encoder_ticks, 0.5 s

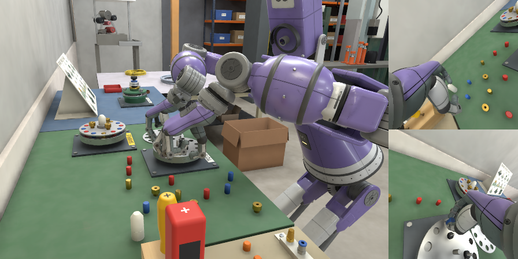R joints 139 23 -101 103 -109 100 -63, 549 -70 85, 0 0 -100, 77 -64 0, 8, tips 16 34 124, 23 58 125, 6 56 125, -10 42 56. L joints 144 64 -95 109 82 -69 37, 555 242 153, 0 0 -100, -98 19 -1, 20, tips 17 -22 107, 17 -71 108, 6 -44 74, -10 -40 66. Torso joints 331. Base. Camera 702 799 436, -28 -90 -34, -96 29 2
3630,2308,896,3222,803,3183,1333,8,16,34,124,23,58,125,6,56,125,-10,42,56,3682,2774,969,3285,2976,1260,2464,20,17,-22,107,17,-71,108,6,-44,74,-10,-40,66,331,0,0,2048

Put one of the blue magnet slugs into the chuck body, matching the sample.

3613,2309,885,3227,787,3173,1345,0,16,41,121,23,54,124,6,53,124,-10,42,57,3682,2774,969,3285,2976,1260,2464,20,17,-23,106,17,-72,108,6,-44,74,-10,-40,65,331,0,0,2048
